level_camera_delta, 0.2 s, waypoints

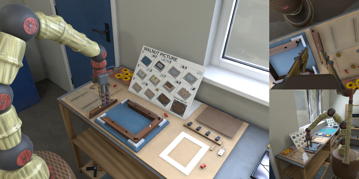R -182 718 914, 0 100 -1, -51 1 86, 46. Camera 1597, -1 58 81, 100 2 0

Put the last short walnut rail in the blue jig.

R483500512501475500500
